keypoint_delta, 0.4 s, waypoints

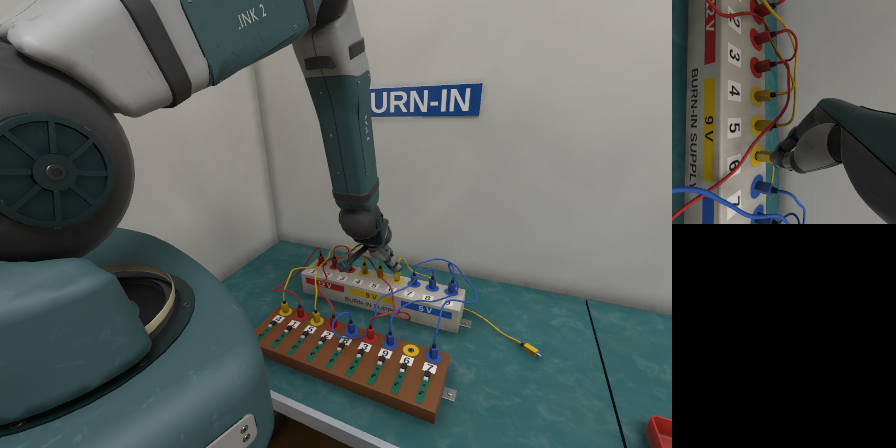R 115 408 678, 55 83 8, -15 0 99, 0, tips 9 44 124, 19 44 123, 6 45 65. Base. Camera 508, -2 39 92, 100 6 0

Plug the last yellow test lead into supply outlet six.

R501504501502499500502499500t507508498i500498499m500499504 B500500500
